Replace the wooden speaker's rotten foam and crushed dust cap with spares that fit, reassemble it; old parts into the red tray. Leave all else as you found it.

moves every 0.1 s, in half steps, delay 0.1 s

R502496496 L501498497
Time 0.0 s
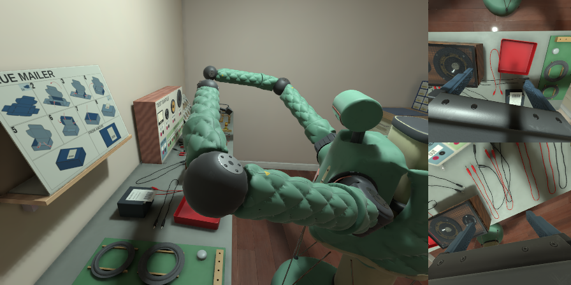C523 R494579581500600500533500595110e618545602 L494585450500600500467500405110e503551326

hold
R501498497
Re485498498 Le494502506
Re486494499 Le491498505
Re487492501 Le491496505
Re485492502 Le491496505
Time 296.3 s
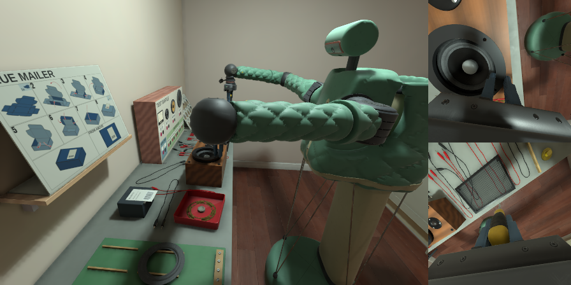C523 R529577621500600499547501588029e646540665 L506622490500600500587500450019e502534368

L501504497
L501508497
L502508499
L502504499
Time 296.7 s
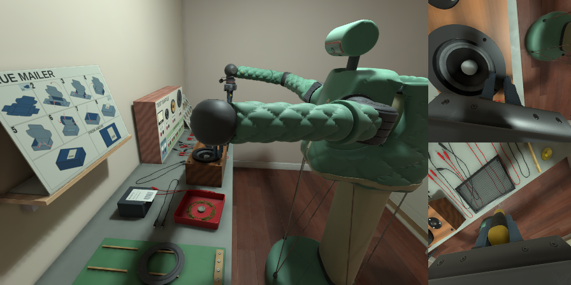C523 R529577621500600499547501588029e646540665 L506624490500600500587500450019e501536368

L501498497500502500510
L501498497500502500507
hold
hold
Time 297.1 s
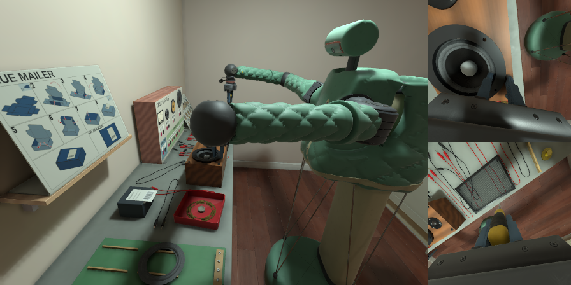C523 R529577621500600499547501588029e646540665 L506624490500600500586500450026e501536368

hold
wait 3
L503484498
L503472494500500500491
L502468468500502500500
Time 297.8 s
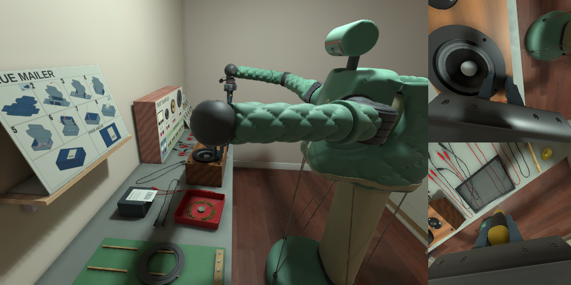C523 R529577621500600499547501588029e646540665 L506623490500600500586500450027e502535368

L501474439501506502500e521488446
L501484411501508502500e533492418
L501492395500510500500e541502408
L500498391499510498500e546510405
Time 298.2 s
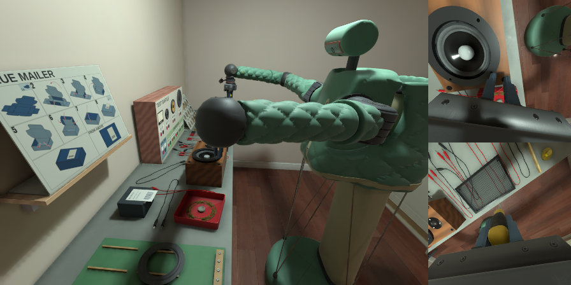C523 R529577620500600499547501588029e646540665 L506618476499600500584501446018e510532350

L499500392500510500500e553506408
L500504393500510500500e557508408
L501506395499510498500e558514414
L499508392500508500500e566514415
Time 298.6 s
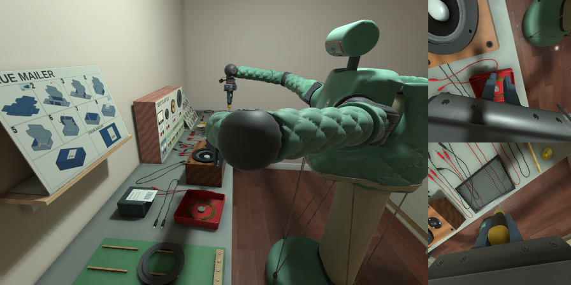C523 R529577621500600499547501588029e646540666 L505619453500600501579501439018e523534328

L500514391500508500500e571518416
L500518391500506500500e574520421
L501518395498506501500e572522429
L500520393498506501500e576520432
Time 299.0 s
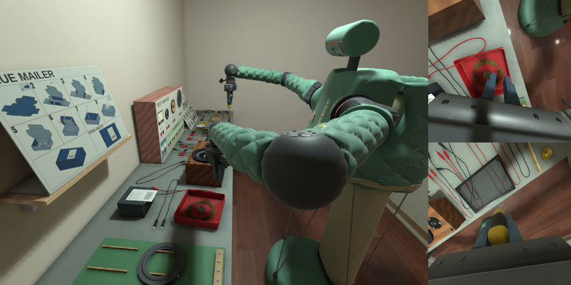C523 R529577620500600499547501588029e646540666 L505622429500600501576501435018e541538308

L500522393500506500500e579518437
L500520393500506500500
L501520395500506500500
L499520396500506500500
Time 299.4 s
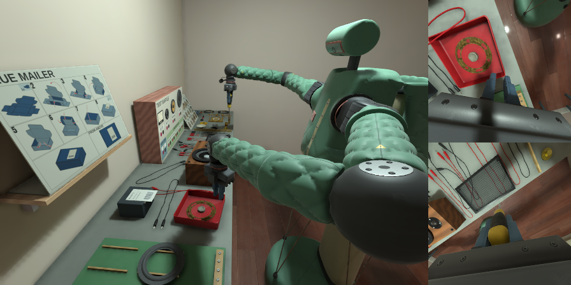C523 R529577621500600499547501588029e646540665 L505627409500600501573501432018e556541297

L498520394498506501500
L499520396498506501500
L501520395500506500500
L500520398500506500500
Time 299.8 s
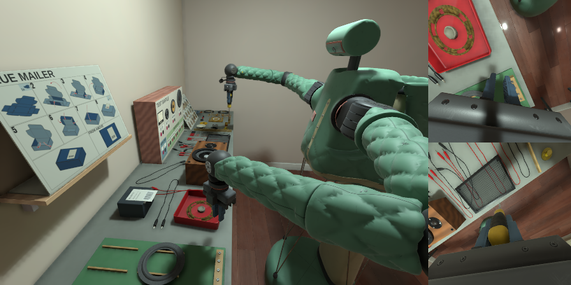C523 R529577620500600499547501588029e646540665 L504632385500600501570501428018e577547286

L501520395498506501500
L501520395498506501500
L500524398499506498500
L499536417500506500500
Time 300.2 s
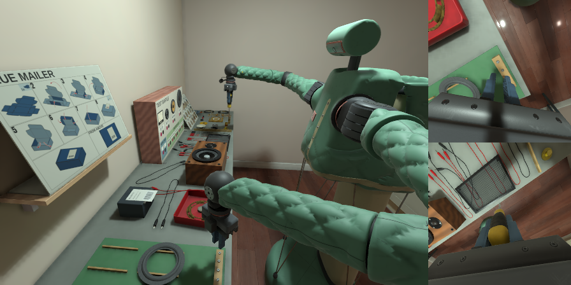C523 R529577620500600499547501588029e646540665 L504637360500600501566501425018e598551279

L499548436
L501544462
L501530483
L501512497
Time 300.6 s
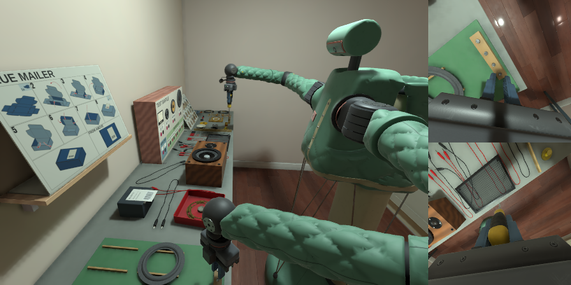C523 R529577620500600499547501588029e646540665 L503646348500600501564501423018e601552278

hold
L503498501
hold
hold
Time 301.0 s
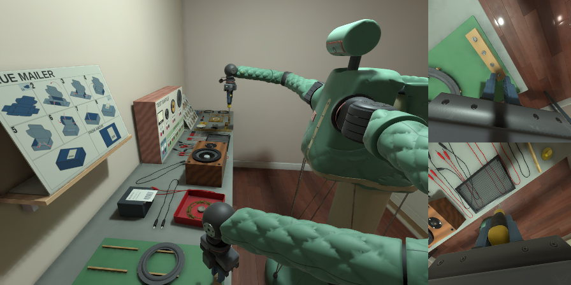C523 R529577620500600499547501588029e646540665 L503648347500600501564501423018e601552278

hold
L501496502
L500496504
hold
L503498501
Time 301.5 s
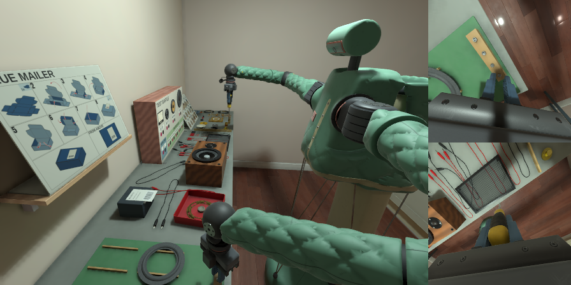C523 R529577620500600499547501588029e646540665 L503648348500600501564501423018e601552278

hold
hold
L502506499
L502514499
L502518499
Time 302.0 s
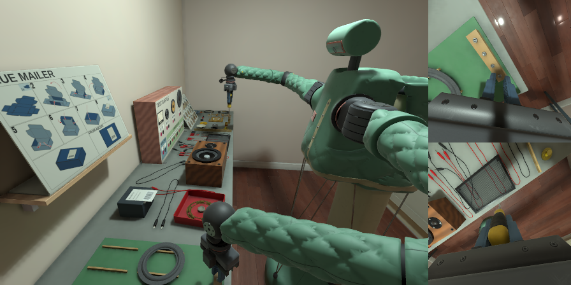C523 R529577620500600499547501588029e646540665 L503649348500600501564501423018e601552278

L502516499
L502510499
hold
L502498499500500500483
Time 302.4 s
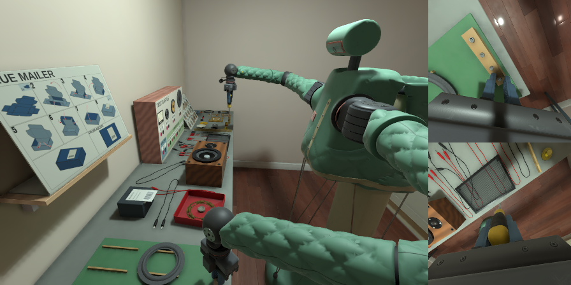C523 R529577620500600499547501588029e646540665 L503652348500600501564501423017e599552278

hold
hold
hold
hold
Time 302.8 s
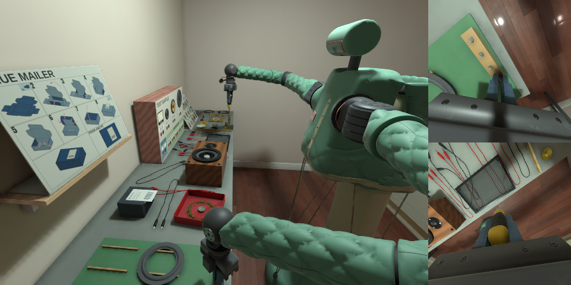C523 R529577620500600499547501588029e646540665 L503652348500600501564500423008e599552278

L501488502
L501474502
L502456499
L502444503
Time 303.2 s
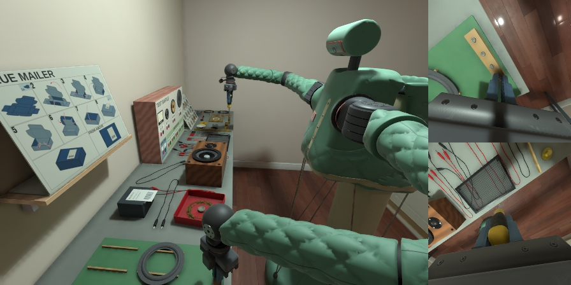C523 R529577620500600499547501588029e646540665 L503649348500600501564500423008e600552278

L498436529
L494434557
Re492496498 L488450582e431484517
L487466596e411480522
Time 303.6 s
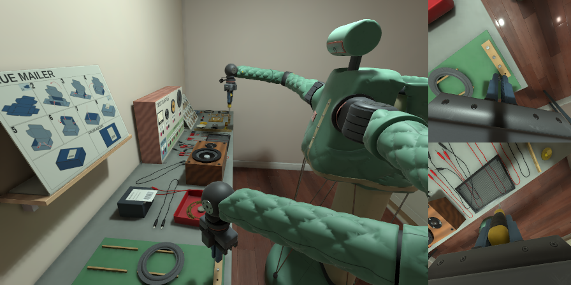C523 R529577620500600499547501588029e646540666 L502635359500600500564500423008e595550279

L485470604e404478531
L489474604e403480536
L489472604e401478540
L488472602e401476545
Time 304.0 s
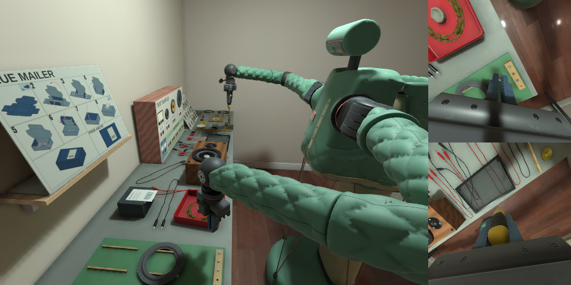C523 R529577620500600499547501588029e646540665 L499630379500600500564500423008e581546284

L489474599
L487472603
L487472600
L486474599e404476566
